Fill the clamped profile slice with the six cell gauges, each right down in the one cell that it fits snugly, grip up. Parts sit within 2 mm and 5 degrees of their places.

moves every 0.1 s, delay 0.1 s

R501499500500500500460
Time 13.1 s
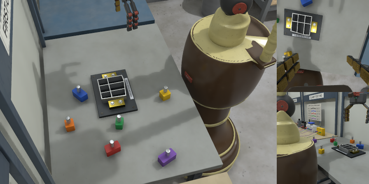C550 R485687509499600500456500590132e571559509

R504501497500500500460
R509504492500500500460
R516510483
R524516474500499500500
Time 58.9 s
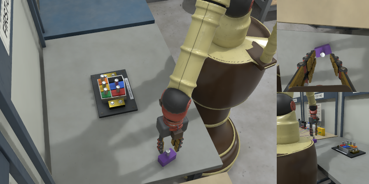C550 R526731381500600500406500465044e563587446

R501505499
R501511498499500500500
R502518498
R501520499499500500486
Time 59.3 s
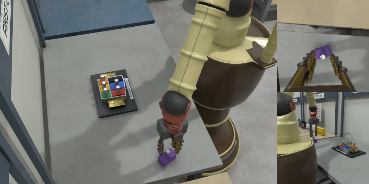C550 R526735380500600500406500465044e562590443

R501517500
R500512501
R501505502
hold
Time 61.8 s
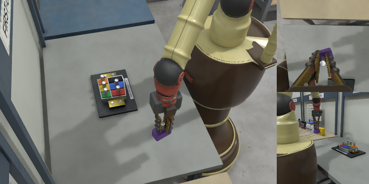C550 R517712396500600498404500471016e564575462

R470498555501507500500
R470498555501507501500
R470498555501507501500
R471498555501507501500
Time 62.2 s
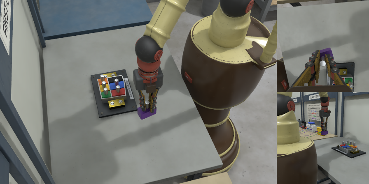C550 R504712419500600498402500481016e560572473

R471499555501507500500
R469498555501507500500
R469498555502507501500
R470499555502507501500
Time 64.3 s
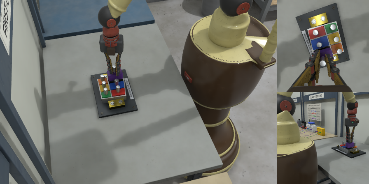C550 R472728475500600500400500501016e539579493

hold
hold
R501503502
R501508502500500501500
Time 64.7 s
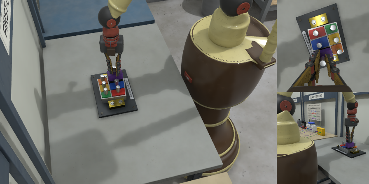C550 R472728475500600500400500501016e538580493

R501510502
R501508501
R501510500
R501513500
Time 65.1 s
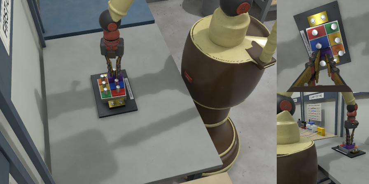C550 R472733475500600500400500501016e536582492

R501515501
R501514501
R501508501499500501500
hold
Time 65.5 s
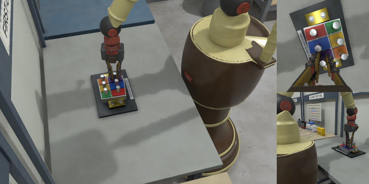C550 R472739475499600500400499501016e533585491

hold
R501501500500500500510
hold
hold
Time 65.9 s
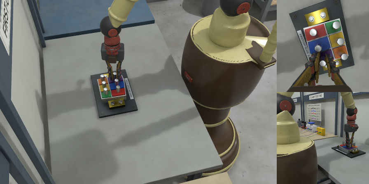C550 R472739475499600500400499501016e533585491

hold
hold
hold
R502500501
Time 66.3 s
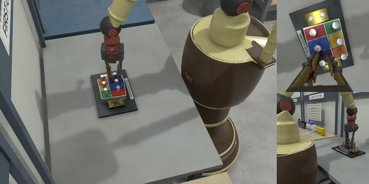C550 R472739475499600500400499501025e533585491

R502492501
R502480501500500500540
R502462501500500500540
R506450502500500500540
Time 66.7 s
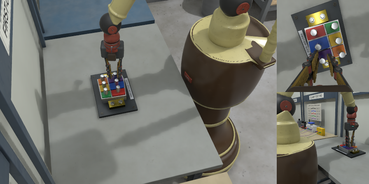C550 R473731475499600500400499501026e538581492

R518446505500500500540
R534450510500500499540
R544461513500500499540
R547473513500500499540
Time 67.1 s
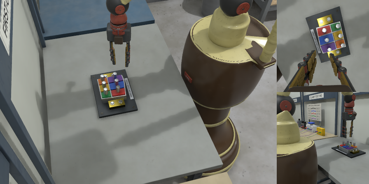C550 R484711478498600499400498501050e557568498

R539484511500500499535
R526490508
R513495505
hold
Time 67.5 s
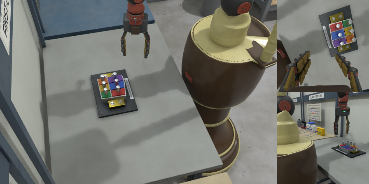C550 R496707481498600499400498501085e568564501

hold
hold
R502498501
hold
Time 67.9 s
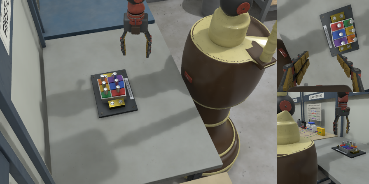C550 R496707482499600499400499501085e568564501

R502498501
R502498501
hold
R501498501
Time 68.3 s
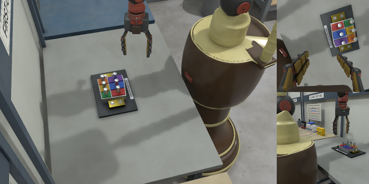C550 R497707482499600499400499501085e569563501

hold
hold
hold
hold
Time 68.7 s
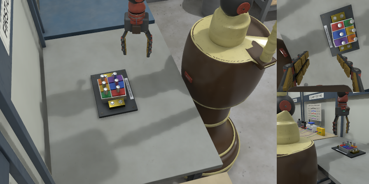C550 R497707482499600499400499501085e569563501

hold
hold
hold
hold
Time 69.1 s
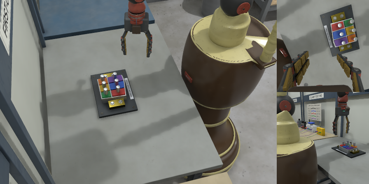C550 R497707482499600499400499501085e569563501

done
